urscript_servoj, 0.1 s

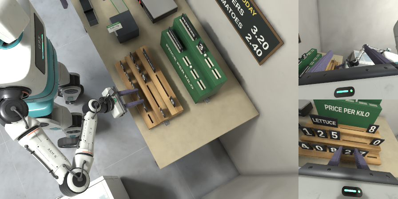R joints 65 56 -104 130 1 -57 -95, 473 -138 61, 74 28 -61, 35 -94 0, 47. L joints 60 56 -8 133 -67 62 27, 336 80 516, 30 -93 -20, -87 -36 35, 128. Torso joints 394. Base. Camera 460 -500 1312, 5 26 -96, 99 -13 2
servoj([1.1297, 0.9807, -1.8109, 2.2679, 0.0108, -0.9892, -1.6638]) # right
rq_move(162) # right
servoj([1.0505, 0.9845, -0.1439, 2.3260, -1.1617, 1.0847, 0.4710]) # left
rq_move(0) # left
set_torso([0.394])
set_base([0.000, 0.000, 0.0000])

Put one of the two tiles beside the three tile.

servoj([1.1275, 0.9683, -1.8090, 2.2518, 0.0113, -0.9851, -1.6627]) # right
set_base([0.000, 0.000, -0.0001])
